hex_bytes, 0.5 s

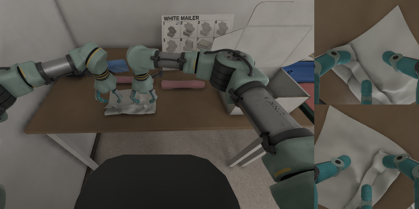R -59 486 446, 0 99 14, 0 14 -99, 54, tips 0 -35 147, 30 17 147, -30 17 147. L -212 484 446, 0 99 14, -1 -14 99, 53, tips 0 35 146, 30 -17 147, -30 -18 147. Base. Head 0 50. Camera 539, 0 77 64, 100 0 0

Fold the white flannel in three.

7FE8998D98008008009F38008008008008008008008008007FC75B8D58008008009FF800800800800800800800800800800800800800800
